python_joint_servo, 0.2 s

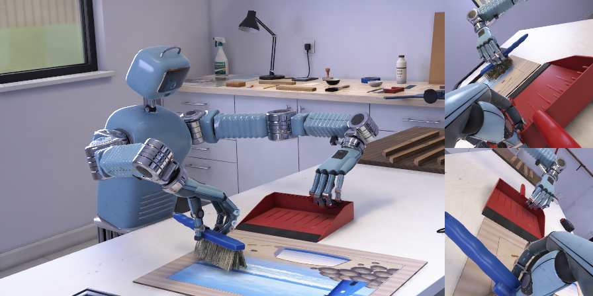R joints 94 67 -59 32 126 -97 -86, 648 -347 67, 2 -10 -99, 22 97 -9, 33, tips 16 60 129, 25 109 128, 6 109 128, -11 108 123, -28 106 106. L joints 102 40 -73 26 139 -88 -83, 691 82 39, -1 0 -100, 4 100 0, 0, tips 16 -79 125, 23 -94 126, 6 -93 126, -11 -90 122, -28 -92 106. Torso joints 220. Camera 1757 -1560 598, -64 74 -20, 76 65 -5
right.servo_j([1.633, 1.165, -1.024, 0.551, 2.196, -1.697, -1.493])
right.gripper.move(0.033)
right.move_thumb(0.016, 0.060, 0.129)
right.move_index(0.025, 0.109, 0.128)
right.move_middle(0.006, 0.109, 0.128)
right.move_ring(-0.011, 0.108, 0.123)
right.move_little(-0.028, 0.106, 0.106)
left.servo_j([1.784, 0.692, -1.267, 0.454, 2.419, -1.541, -1.456])
left.gripper.move(0.000)
left.move_thumb(0.016, -0.079, 0.125)
left.move_index(0.023, -0.094, 0.126)
left.move_middle(0.006, -0.093, 0.126)
left.move_ring(-0.011, -0.090, 0.122)
left.move_little(-0.028, -0.092, 0.106)
torso.move(0.220)

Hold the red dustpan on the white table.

right.servo_j([1.661, 1.109, -1.022, 0.517, 2.180, -1.755, -1.549])
right.gripper.move(0.018)
right.move_thumb(0.016, 0.075, 0.126)
right.move_index(0.023, 0.095, 0.125)
right.move_middle(0.006, 0.100, 0.125)
right.move_ring(-0.011, 0.103, 0.122)
left.servo_j([1.786, 0.691, -1.269, 0.453, 2.416, -1.543, -1.452])
left.move_thumb(0.016, -0.094, 0.119)
left.move_index(0.022, -0.082, 0.121)
left.move_middle(0.006, -0.088, 0.124)
left.move_ring(-0.011, -0.087, 0.121)
left.move_little(-0.027, -0.092, 0.105)
